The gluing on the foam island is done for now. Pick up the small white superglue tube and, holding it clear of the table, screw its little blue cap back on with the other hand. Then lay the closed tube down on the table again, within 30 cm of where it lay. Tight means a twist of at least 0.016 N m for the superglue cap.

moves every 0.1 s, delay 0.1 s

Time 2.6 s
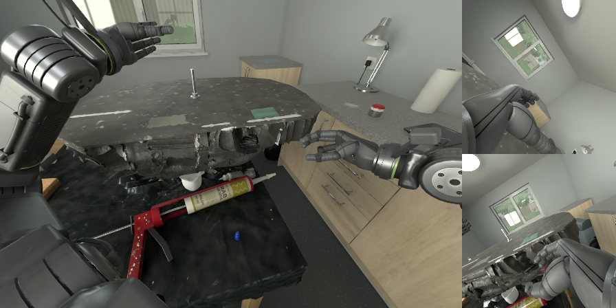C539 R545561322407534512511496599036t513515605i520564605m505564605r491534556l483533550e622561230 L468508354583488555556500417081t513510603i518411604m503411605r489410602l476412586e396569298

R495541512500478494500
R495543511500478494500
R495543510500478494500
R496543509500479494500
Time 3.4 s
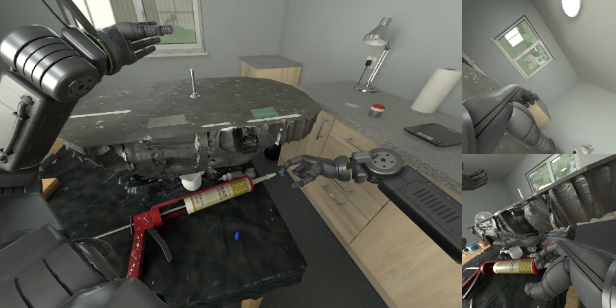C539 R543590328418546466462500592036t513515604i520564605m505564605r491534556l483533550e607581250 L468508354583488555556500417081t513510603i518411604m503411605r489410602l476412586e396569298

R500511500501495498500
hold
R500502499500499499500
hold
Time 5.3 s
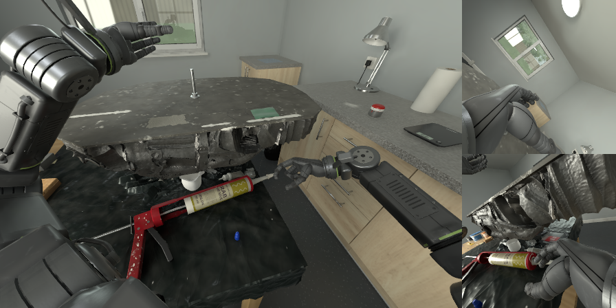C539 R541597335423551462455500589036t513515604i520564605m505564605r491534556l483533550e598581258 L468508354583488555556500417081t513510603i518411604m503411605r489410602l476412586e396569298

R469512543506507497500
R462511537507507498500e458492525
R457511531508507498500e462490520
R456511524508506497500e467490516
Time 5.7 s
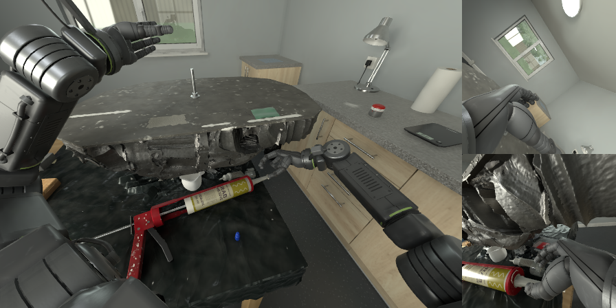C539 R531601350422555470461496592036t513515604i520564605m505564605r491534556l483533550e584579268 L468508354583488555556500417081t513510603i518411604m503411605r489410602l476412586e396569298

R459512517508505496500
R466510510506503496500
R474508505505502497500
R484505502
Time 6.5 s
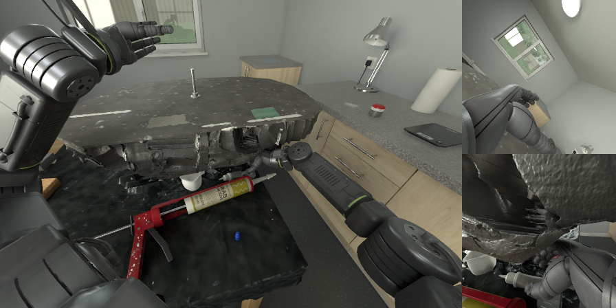C539 R513607359424562480466488593036t513515604i520564605m505564605r491534556l483533550e571578274 L468508354583488555556500417081t513510603i518411604m503411605r489410602l476412586e397569298

hold
R495501498501499499500
R490504498502497497500
R486507497503495496500
R486508496503494496500
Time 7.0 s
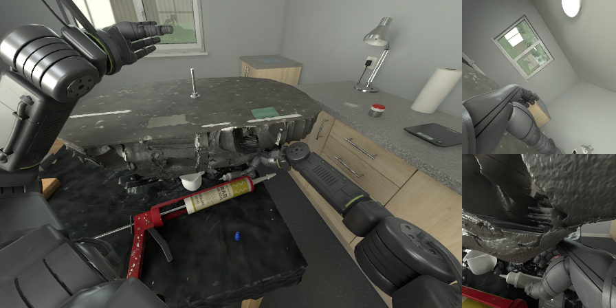C539 R511607359425563480464488593036t513515604i520564605m505564605r491534556l483533550e570578274 L468508354583488555556500417081t513510603i518411604m503411605r489410602l476412586e396569298

R486508494503492496500
R488508491503491496500
R490507490503490497500
R493505490503491498500
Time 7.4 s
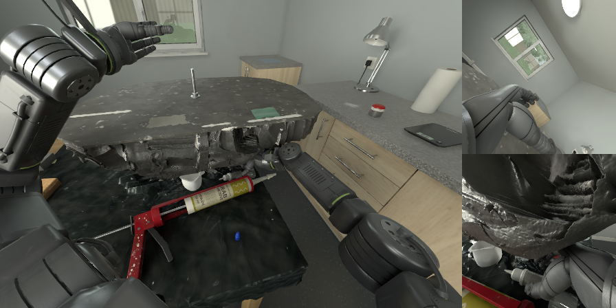C539 R507611357430568476456486589036t513515604i520564605m505564605r491534556l483533550e563577275 L468508354583488555556500417081t513510603i518411604m503411605r489410602l476412586e397569298

R495502492502493499500
hold
hold
hold
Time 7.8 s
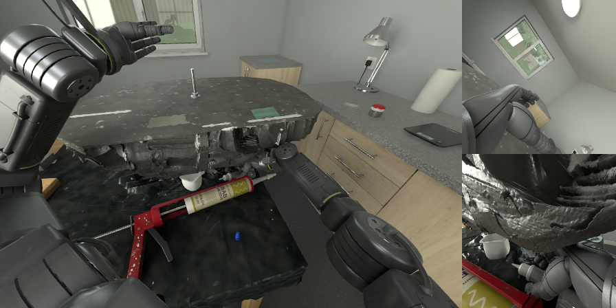C539 R505612355434570472448485584036t513515604i520564605m505564605r491534556l483533550e558577276 L468508354583488555556500417081t513510603i518411604m503411605r489410602l476412586e397569298

hold
Rt500503500i500497500m500497500
Rt500505500i500495500m500495500
Rm500495500
Rt500504500i500495500m500495500
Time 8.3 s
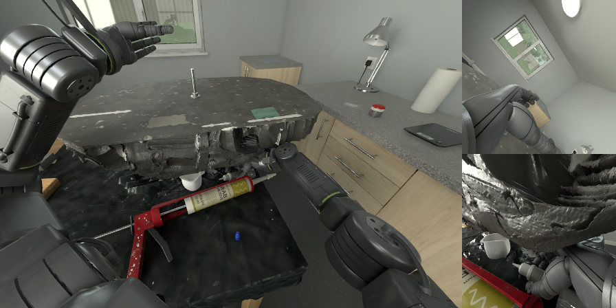C539 R505612355434570472448485584030t513518604i520561605m505560605r491534556l483533550e558577276 L468508354583488555556500417081t513510603i518411604m503411605r489410602l476412586e397569298

Rt500504500i500495500m500495500
Rt500504500i500495500m500495500
Rt500504500i500495500m500495500
Rt500503499i500499499m500498499
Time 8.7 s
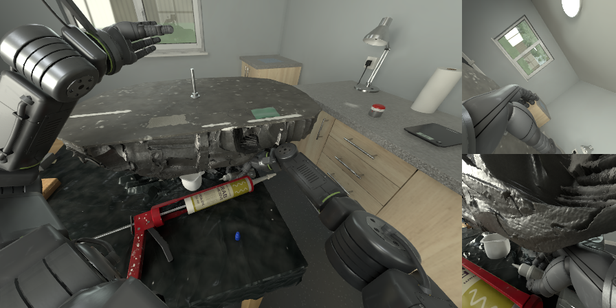C539 R505612355434570472448485584022t513521605i520556606m505556606r491534556l483533550e558577276 L468508354583488555556500417081t513510603i518411604m503411605r489410602l476412586e397569298

Rt500509498i499497499m500496498r500500498l500500499
Rt501515496i499495498m500494497l500500498
Ri499494498r500500497
Rt501515495i499492498m500493497l501500498
R501499498500501500500t501514496m499492497r500500498l501500498
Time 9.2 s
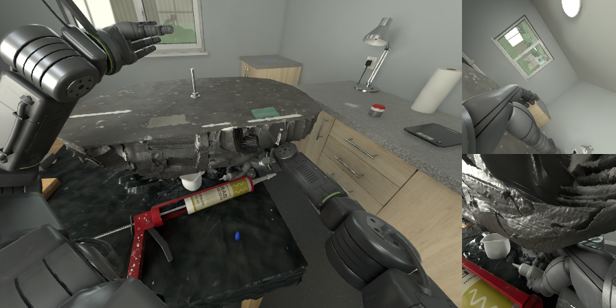C539 R505612355434570472448485584019t513523604i520555605m505555605r492534554l482533548e558577276 L468508354583488555556500417081t513510603i518411604m503411605r489410602l476412586e397569298

R502496501501505503500r500500498
R505493505501509507500r500500498l500500498
R509490510501513511500
R514488513501515513500m500493498r500500498l500500498
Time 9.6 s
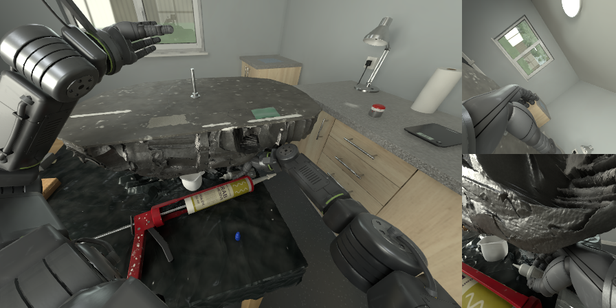C539 R505612356431568475452483586018t513523604i519554605m505554605r492533551l483533546e562578276 L468508354583488555556500417081t513510603i518411604m503411605r489410602l476412586e397569298

R523486514501516515500e522508494
R532484511501514515500
R543481502502510513500r500501498l500501499
R549479490503504511500
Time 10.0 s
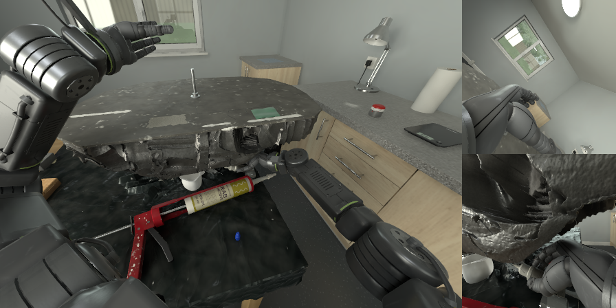C539 R512607362418556489471476593018t513523604i519554605m505554605r492533550l482533544e569581273 L468508354583488555556500417081t513510603i518411604m503411605r489410602l476412586e397569298

R551478477504498508500
R548478467504493507500
R542480458504490505500
R536483452504488504500
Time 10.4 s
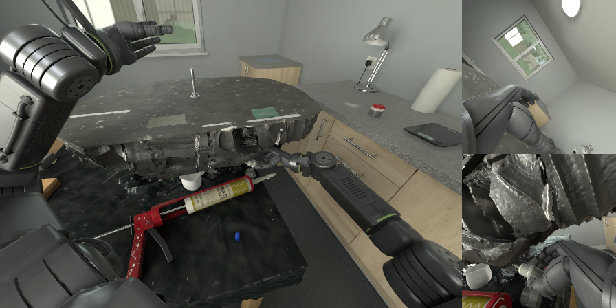C539 R528600357412547492475470592018t513523604i519554605m505554605r492534548l482534544e584585266 L468508354583488555555501417081t513510603i518411604m503411605r489410602l476412586e396569298

R526489446503488503500e539509468
R517494442503490503500e538511463
R505500439502493503500e536512460
R496504439501495502500
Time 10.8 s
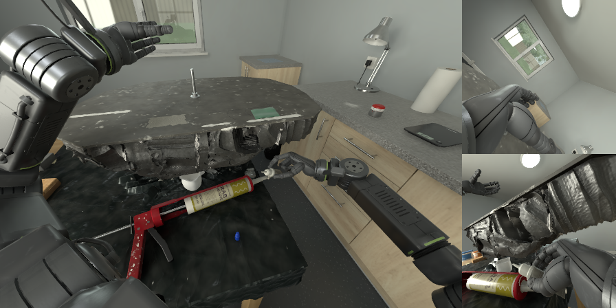C539 R537595340412544483466465587018t513523604i519554605m505554605r492534548l482534544e599588255 L468508354583488555555500417081t513510603i518411604m503411605r489410602l476412586e396569298

R489505442
R487505449
R488505458
R491504468t500514496i500494498m500493497r500501499l500501499
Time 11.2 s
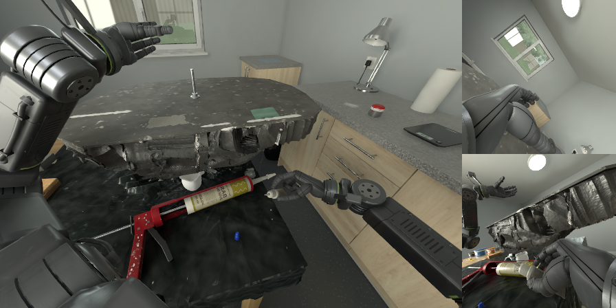C539 R535597321412543481464464586018t513523604i519554605m505554605r492534548l482534544e608592241 L468508354583488555555501417081t513510603i518411604m503411605r489410602l476412586e396569298

R494502479
R497501487
hold
Rr499501500
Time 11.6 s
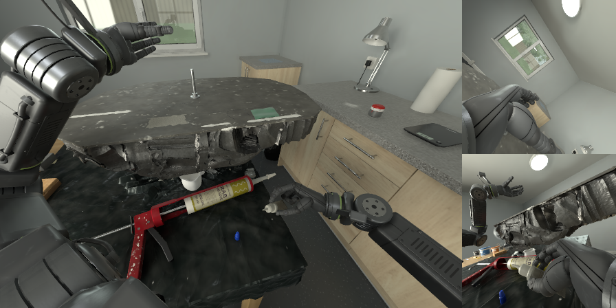C539 R533598313412543480463464586018t512523604i520554605m505554605r492535547l482535543e611593235 L468508354583488555556500417081t513510603i518411604m503411605r489410602l476412586e396569298

hold
hold
R500498499 L501498498
R500495499e501493502 L501495498e500495500
R500490499e501488501 L500490498e500490500
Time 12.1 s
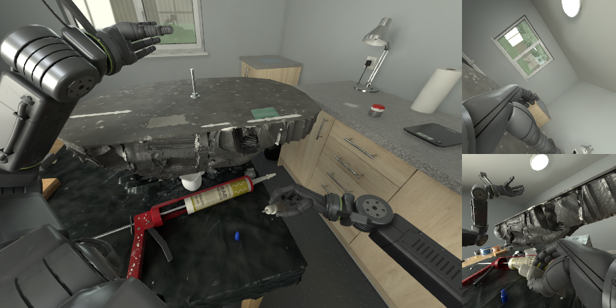C539 R532598312412543480463464585018t512523604i520554605m505554605r491536547l482535543e611594235 L468508354583488555556500417081t513510603i518411604m503411605r489410602l476412586e396569298

R500484498e500483501 L500484498e500485500
R500479498e500479500 L500478498e500479500
R500473498e500475501 L500473498e500473500
R501468499e501472501 L500468498e500468501
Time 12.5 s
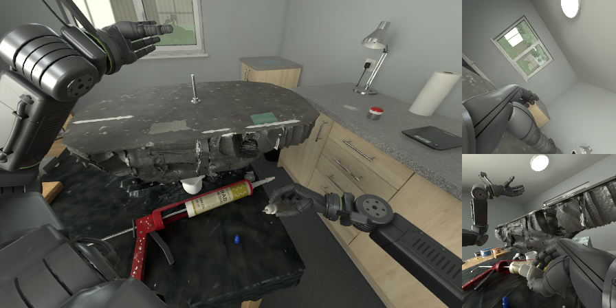C539 R532598312412543480463464585018t512523604i520554605m505554605r491536547l482535543e612594235 L468507354583488555556500417081t513510603i518411604m503411605r489410602l476412586e396570298

R501469499e500472501 L501469498e500470501
R500470498e500472501 L501470498e500471501
R500472498e500473501 L501472498e500472500
R500474498e499475501 L500474498e500474500
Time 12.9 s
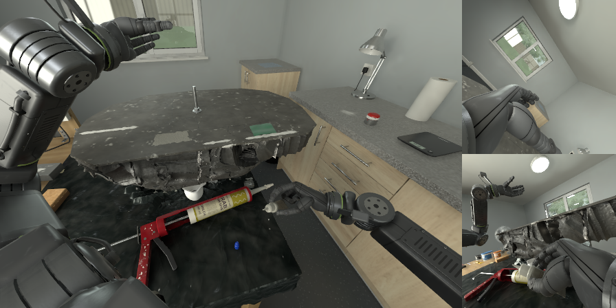C539 R532596312412543480463464585018t512523604i520554605m505554605r491536547l482535543e612593235 L468506354583488555556500417081t513510603i518411604m503411605r489410602l476412586e396569298

R500474499e499475501 L500474498e500474500
R500473499e499474501 L500473498e500473500
R501474499t502514496e499474500 L501473498e500473500
R501473498e499473500 L501472498e500473500
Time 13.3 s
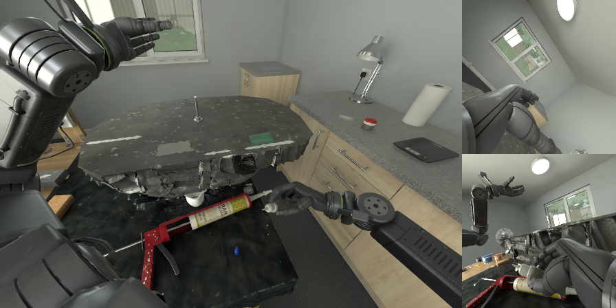C539 R532596312412543480463464585018t512523604i520554605m505554605r491536547l482535543e612593235 L468506354583488555556500417081t513510603i518411604m503411605r489410602l476412586e396569298

R501470498e500472500 L500470498e500471500
R500471498e500472501 L500471498e500472500
R500473498e500473501 L500473498e500473500
R500474498e500474501 L501473498e500473500
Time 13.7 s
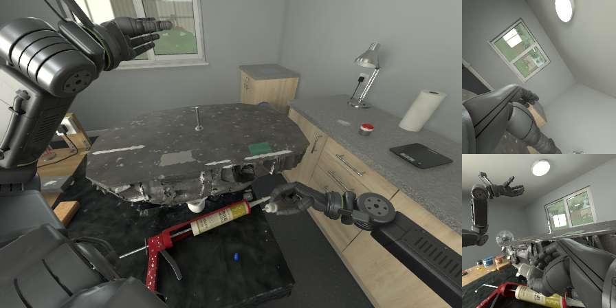C539 R532596312412543480463464585018t513523604i520554605m505554605r491536547l482535543e612593235 L468506354583488555556500417081t513510603i518411604m503411605r489410602l476412586e396569298

R500474499e499475501 L501474498e500474500
R501473499e499475501 L501473498e500474500
R501474498e499475501 L500473498e500474500
R500474498e499475500 L500474498e500474500
